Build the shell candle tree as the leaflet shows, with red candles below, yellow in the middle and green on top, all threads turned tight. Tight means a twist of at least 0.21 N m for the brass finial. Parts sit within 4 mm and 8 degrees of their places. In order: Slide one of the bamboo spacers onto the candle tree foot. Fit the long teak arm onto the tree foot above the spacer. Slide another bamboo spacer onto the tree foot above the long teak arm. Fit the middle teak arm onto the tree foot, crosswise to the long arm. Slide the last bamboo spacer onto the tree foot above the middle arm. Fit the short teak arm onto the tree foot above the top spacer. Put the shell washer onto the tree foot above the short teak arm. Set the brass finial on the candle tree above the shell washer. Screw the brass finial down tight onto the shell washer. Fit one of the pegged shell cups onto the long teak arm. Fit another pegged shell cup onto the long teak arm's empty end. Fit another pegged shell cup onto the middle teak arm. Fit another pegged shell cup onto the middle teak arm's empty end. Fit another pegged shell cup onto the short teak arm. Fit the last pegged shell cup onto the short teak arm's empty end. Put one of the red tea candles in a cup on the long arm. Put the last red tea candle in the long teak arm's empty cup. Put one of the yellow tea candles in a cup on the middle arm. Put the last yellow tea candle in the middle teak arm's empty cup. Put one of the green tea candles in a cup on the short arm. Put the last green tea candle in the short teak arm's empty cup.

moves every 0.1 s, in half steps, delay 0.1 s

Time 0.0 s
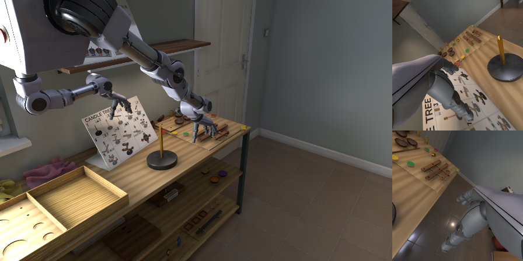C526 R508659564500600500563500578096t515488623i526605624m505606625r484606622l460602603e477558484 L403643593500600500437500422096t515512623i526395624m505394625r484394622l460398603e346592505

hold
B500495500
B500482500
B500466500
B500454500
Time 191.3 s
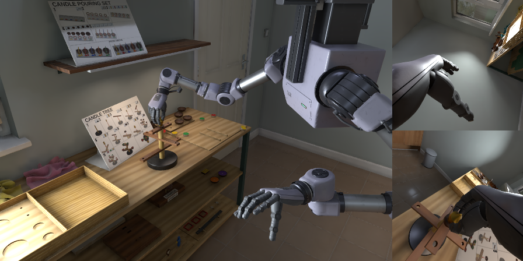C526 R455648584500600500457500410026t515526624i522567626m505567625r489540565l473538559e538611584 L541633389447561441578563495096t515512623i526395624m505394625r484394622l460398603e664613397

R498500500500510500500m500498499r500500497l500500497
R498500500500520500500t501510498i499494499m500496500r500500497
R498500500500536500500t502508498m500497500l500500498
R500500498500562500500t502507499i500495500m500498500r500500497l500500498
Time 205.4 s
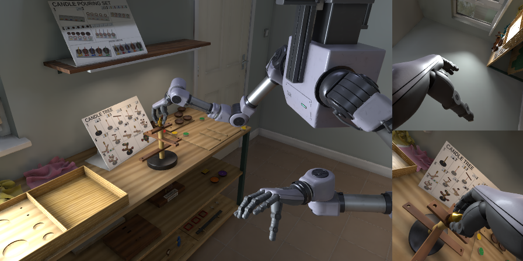C526 R455648584500600500413500548022t515527624i522564625m505564625r488543555l472540551e552631566 L541633389447561441578563495096t515512623i526395624m505394625r484394622l460398603e664613397

R500500500500526500500
hold
hold
hold
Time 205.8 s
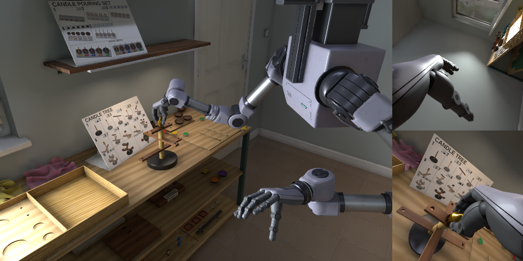C526 R455648584500600500420500560022t515527624i522564625m505564625r488543555l472540551e550631562 L541633389447561441578563495096t515512623i526395624m505394625r484394622l460398603e664613397

R500500500500520500500
R500500500500534500500
R500500498502526500500
hold
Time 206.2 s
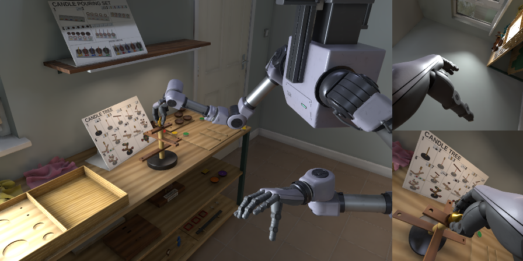C526 R455648584500600500430500571022t515527624i522564625m505564625r488543555l472540551e548631559 L541633389447561441578563495096t515512623i526395624m505394625r484394622l460398603e664613397

hold
hold
R500500500500518500500
R500500500500534500500
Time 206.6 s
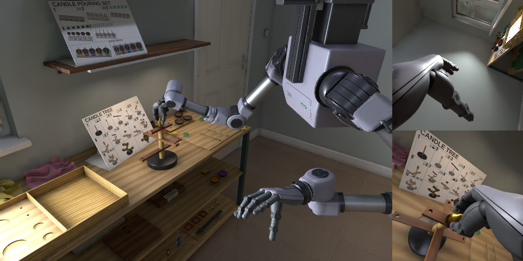C526 R455648584500600501433499574022t515527624i522564625m505564625r488543555l472540551e547631558 L541633389447561441578563495096t515512623i526395624m505394625r484394622l460398603e664613397

R500500500500526500500
R500498498500512500500
hold
hold
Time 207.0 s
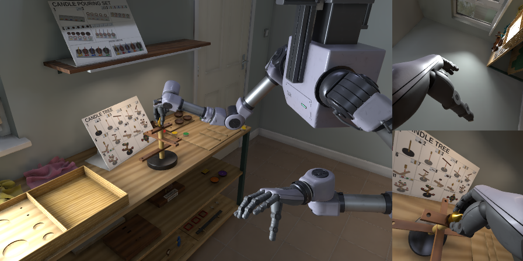C526 R455648584500600501445499583022t515528624i522565625m505564625r488543555l472540551e545629555 L541633389447561441578563495096t515512623i526395624m505394625r484394622l460398603e664613397

R500500500500518500500
R500500500500534500500
R500500498500526500500
hold
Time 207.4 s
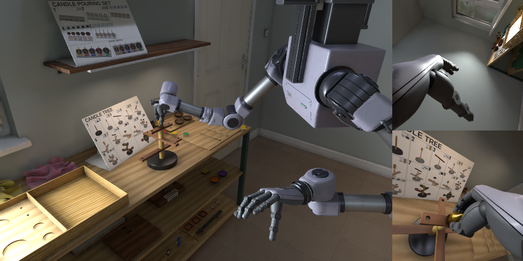C526 R455648584500600501458499591022t515528624i522564625m505564625r488543555l472540551e542628553 L541633389447561441578563495096t515512623i526395624m505394625r484394622l460398603e664613397

hold
hold
R500500500500518500500
R500500500500534500500
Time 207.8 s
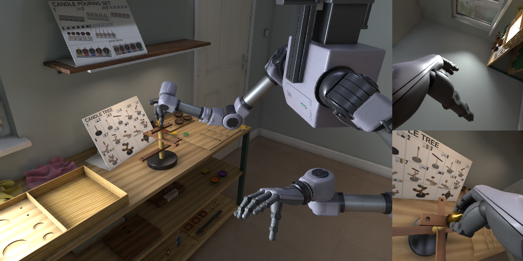C526 R455648584500600501460499592022t515528624i522564625m505564625r488543555l472540551e542628552 L541633389447561441578563495096t515512623i526395624m505394625r484394622l460398603e664613397

R500498498500526500500
hold
hold
R500500498500520500500
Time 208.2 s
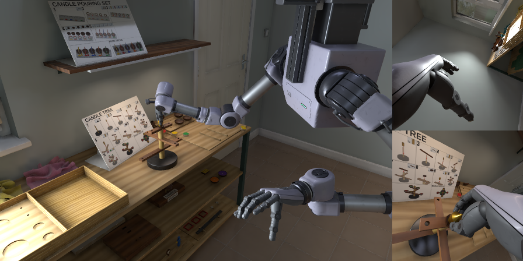C526 R455648584500600501474499597022t515528624i522565625m505564625r488543555l472540551e539626550 L541633389447561441578563495096t515512623i526395624m505394625r484394622l460398603e664613397

R500500498500534500500
R500498498500526500500
hold
hold
